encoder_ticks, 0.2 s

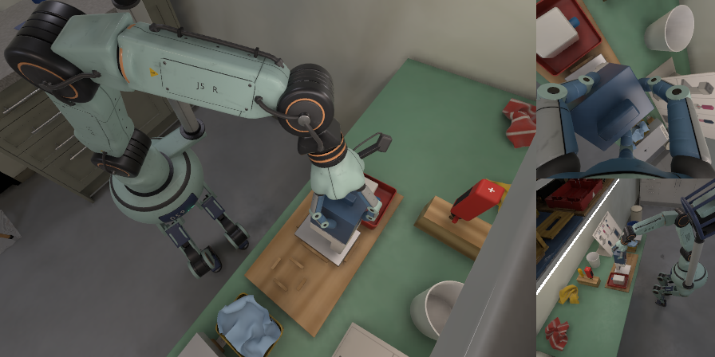R joints -38 12 85 -22 53 94, 497 300 237, 43 8 -90, 62 -75 23, 63, tips 0 -48 146, 24 12 145, -37 24 145. Torso joints 156. Base. Camera 576 101 722, -44 22 -87, 63 77 -12
1620,2181,3012,1793,2648,3116,63,0,-48,146,24,12,145,-37,24,145,156,0,0,2048

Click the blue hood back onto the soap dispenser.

1626,2187,3025,1794,2630,3113,49,0,-14,135,-5,-2,131,-3,-5,127,156,0,0,2048
